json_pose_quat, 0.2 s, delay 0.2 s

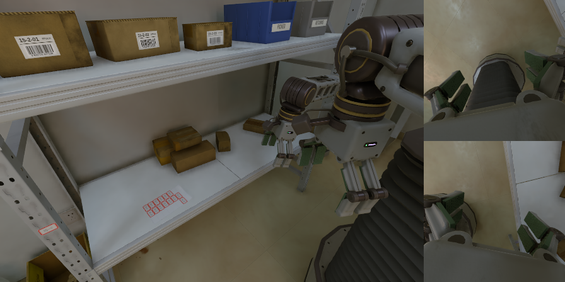R 388 -363 179, 17 -2 -98, -4 -100 2, 112. L 423 -75 331, 0 0 -100, 0 -100 0, 112. Camera 662 156 607, -9 -83 -55, -99 13 -3
{"right": {"position": [0.388, -0.363, 0.179], "rotation": [0.009, 0.996, -0.017, 0.087], "gripper": 0.112}, "left": {"position": [0.423, -0.075, 0.331], "rotation": [0.001, -1.000, 0.000, 0.001], "gripper": 0.112}}

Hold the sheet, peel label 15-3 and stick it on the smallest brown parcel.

{"right": {"position": [0.388, -0.363, 0.142]}, "left": {"position": [0.424, -0.075, 0.294], "rotation": [0.001, -1.000, 0.000, 0.000]}}
